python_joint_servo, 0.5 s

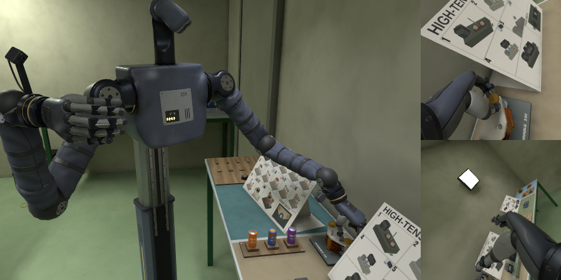R joints 13 36 44 129 91 -77 74, 423 -314 602, 32 95 -4, 95 -32 -1, 96, tips 15 -12 123, 21 106 124, 4 106 125, -13 107 122, -28 104 102. L joints 19 33 -19 77 22 -53 24, 594 372 81, 0 0 -100, -98 -18 0, 20, tips 20 -27 124, 25 -63 125, 6 -61 125, -10 -42 56, -22 -42 51. Torso joints 929. Base. Camera 939 -495 711, -75 58 -32, 62 79 0
right.servo_j([0.221, 0.626, 0.776, 2.260, 1.587, -1.349, 1.296])
right.gripper.move(0.096)
right.move_thumb(0.015, -0.012, 0.123)
right.move_index(0.021, 0.106, 0.124)
right.move_middle(0.004, 0.106, 0.125)
right.move_ring(-0.013, 0.107, 0.122)
right.move_little(-0.028, 0.104, 0.102)
left.servo_j([0.337, 0.578, -0.332, 1.344, 0.391, -0.926, 0.417])
left.gripper.move(0.020)
left.move_thumb(0.020, -0.027, 0.124)
left.move_index(0.025, -0.063, 0.125)
left.move_middle(0.006, -0.061, 0.125)
left.move_ring(-0.010, -0.042, 0.056)
left.move_little(-0.022, -0.042, 0.051)
torso.move(0.929)
base.move(0.000, 0.000, 0.000)

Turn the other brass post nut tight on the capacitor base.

right.servo_j([0.223, 0.628, 0.774, 2.260, 1.585, -1.348, 1.299])
left.servo_j([0.361, 0.395, -0.250, 1.334, -0.049, -1.194, 0.925])
left.gripper.move(0.005)
left.move_thumb(0.017, -0.047, 0.118)
left.move_index(0.022, -0.054, 0.123)
left.move_middle(0.006, -0.053, 0.121)
left.move_ring(-0.010, -0.041, 0.063)
left.move_little(-0.021, -0.040, 0.057)
